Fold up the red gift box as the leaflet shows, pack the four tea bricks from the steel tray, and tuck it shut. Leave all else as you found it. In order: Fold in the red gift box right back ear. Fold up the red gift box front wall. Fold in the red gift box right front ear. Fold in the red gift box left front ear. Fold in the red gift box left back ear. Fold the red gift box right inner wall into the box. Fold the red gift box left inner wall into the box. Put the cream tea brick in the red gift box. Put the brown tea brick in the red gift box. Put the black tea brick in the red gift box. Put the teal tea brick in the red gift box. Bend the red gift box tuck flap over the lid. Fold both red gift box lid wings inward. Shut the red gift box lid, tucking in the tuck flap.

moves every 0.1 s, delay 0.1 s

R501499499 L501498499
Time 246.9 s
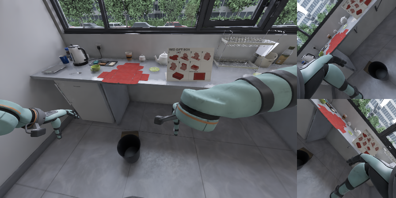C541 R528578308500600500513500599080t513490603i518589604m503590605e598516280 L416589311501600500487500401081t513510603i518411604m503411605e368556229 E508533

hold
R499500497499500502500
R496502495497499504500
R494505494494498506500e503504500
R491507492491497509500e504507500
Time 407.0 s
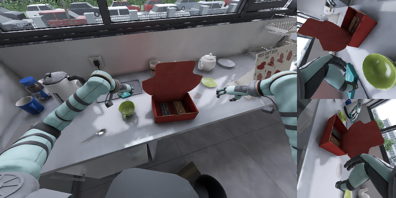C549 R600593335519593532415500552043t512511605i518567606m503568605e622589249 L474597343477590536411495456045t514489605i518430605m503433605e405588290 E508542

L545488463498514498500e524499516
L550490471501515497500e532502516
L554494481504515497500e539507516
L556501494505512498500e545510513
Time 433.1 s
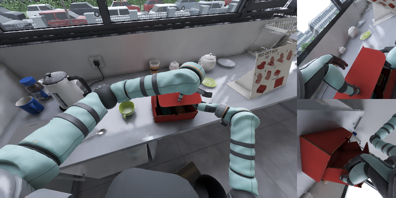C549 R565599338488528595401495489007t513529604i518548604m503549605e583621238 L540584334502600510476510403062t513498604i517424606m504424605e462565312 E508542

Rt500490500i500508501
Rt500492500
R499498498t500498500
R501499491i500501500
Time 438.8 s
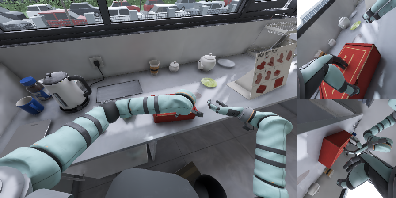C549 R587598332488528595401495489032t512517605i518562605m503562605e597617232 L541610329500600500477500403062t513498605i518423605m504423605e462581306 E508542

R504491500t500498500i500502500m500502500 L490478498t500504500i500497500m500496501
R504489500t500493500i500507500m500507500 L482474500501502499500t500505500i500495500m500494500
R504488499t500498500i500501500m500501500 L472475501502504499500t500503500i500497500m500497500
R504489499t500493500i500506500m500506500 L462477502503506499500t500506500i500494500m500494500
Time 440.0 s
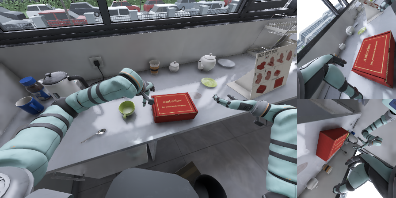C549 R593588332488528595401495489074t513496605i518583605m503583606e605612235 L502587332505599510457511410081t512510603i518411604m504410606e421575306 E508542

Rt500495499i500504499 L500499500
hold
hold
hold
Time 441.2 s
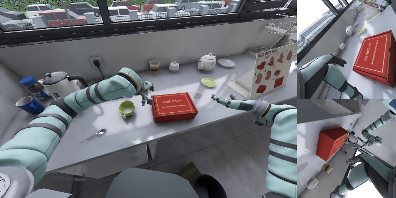C549 R593588332488528595401495489080t513489603i518587605m504589605e605612235 L502587333505599509457511410081t512510603i518411604m504410606e420575306 E508542

done
